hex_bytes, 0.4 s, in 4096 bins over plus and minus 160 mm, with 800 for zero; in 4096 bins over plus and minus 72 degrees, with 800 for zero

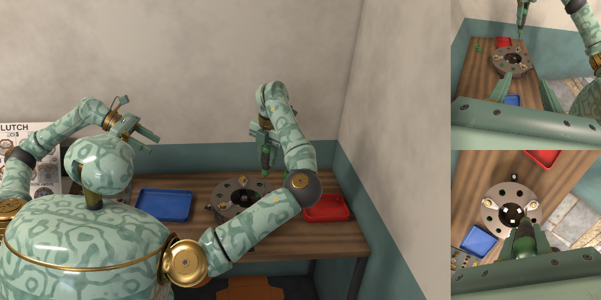R 137 724 1056, 0 100 1, 77 0 -64, 29. L -212 705 1100, 88 42 -24, -27 1 -96, 52. Base. Camera 991, 1 55 84, 100 -2 0

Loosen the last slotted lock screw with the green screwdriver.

7F881B7FE8067F72CED3E800800800800800800865800800800
